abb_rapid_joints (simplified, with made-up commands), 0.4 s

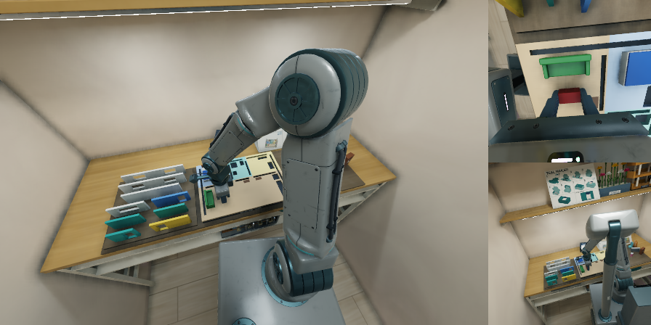R joints -4 17 35 134 -18 33 -47, 342 202 43, 0 0 -100, 98 18 0, 39. Torso joints 497. Base. Camera 1 143 645, 65 -6 -76, -9 -100 0
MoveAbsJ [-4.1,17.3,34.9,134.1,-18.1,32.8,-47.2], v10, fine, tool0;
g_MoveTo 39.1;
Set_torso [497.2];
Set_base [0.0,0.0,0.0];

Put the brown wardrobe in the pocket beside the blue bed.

MoveAbsJ [-3.4,16.4,35.6,133.9,-17.1,33.7,-48.1], v10, fine, tool0;
g_MoveTo 64.1;
